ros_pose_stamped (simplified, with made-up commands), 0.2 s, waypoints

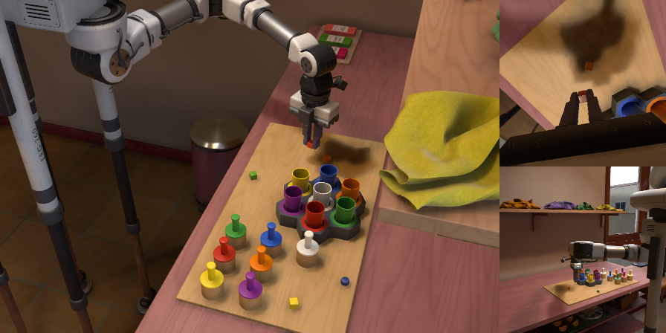R 688 160 81, 0 1 -100, 94 -34 0, 16. Base. Camera 895 -938 888, -25 74 -62, 95 32 0
pose: {position: {x: 0.6879, y: 0.1602, z: 0.0812}, orientation: {x: -0.819, y: -0.573, z: -0.003, w: 0.002}}
gripper: {position: 0.0159}
base: {forward: 0.0000, left: 0.0000, turn_left: 0.000}

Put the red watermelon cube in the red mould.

pose: {position: {x: 0.7021, y: 0.1081, z: 0.1002}, orientation: {x: -0.796, y: -0.605, z: -0.002, w: -0.002}}
gripper: {position: 0.0152}
base: {forward: -0.0001, left: 0.0000, turn_left: 0.000}
